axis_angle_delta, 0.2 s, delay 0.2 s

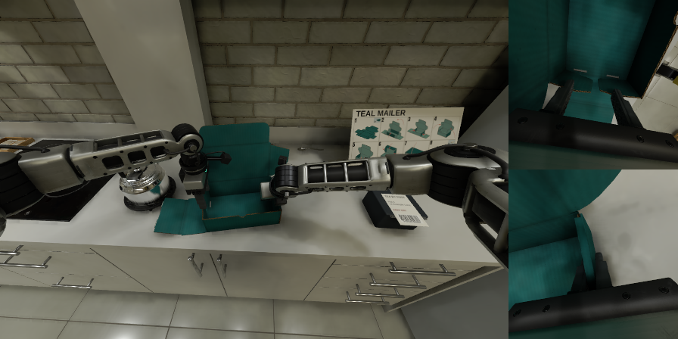R 515 -68 853, 47 6 -88, 13 -99 0, 9. L 473 159 905, 1 0 -100, -100 -9 -1, 62. Base. Head 0 41. Camera 123 0 1325, 75 0 -66, 0 -100 0

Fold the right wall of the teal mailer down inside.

right position: 0.3 0.0 -2.0; rotation: 0.10 -1.00 0.01 4.3; gripper: 0.8
left position: -0.2 0.1 -0.8; rotation: -0.13 0.99 0.06 0.6; gripper: 6.2
base: 0.0 0.0 0.0
